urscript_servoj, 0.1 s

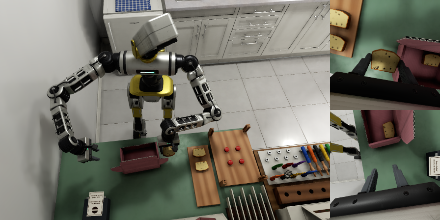R joints 83 50 -80 79 104 -88 -74, 502 -251 183, -7 33 -94, 98 21 0, 40. L joints 54 31 -59 110 48 -105 73, 448 125 119, 25 5 -97, 19 -98 0, 68. Torso joints 482. Base. Camera 833 101 1266, -49 0 -87, -3 100 1
servoj([1.4471, 0.8798, -1.3966, 1.3828, 1.8132, -1.5343, -1.2854]) # right
rq_move(163) # right
servoj([0.9371, 0.5400, -1.0334, 1.9259, 0.8430, -1.8285, 1.2710]) # left
rq_move(98) # left
set_torso([0.482])
set_base([0.000, 0.000, 0.0000])

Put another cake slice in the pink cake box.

servoj([1.4462, 0.8801, -1.3964, 1.3825, 1.8137, -1.5334, -1.2865]) # right
servoj([1.0013, 0.3649, -1.0903, 1.7738, 0.8124, -1.8370, 1.3137]) # left
rq_move(100) # left
set_base([0.000, 0.000, 0.0001])
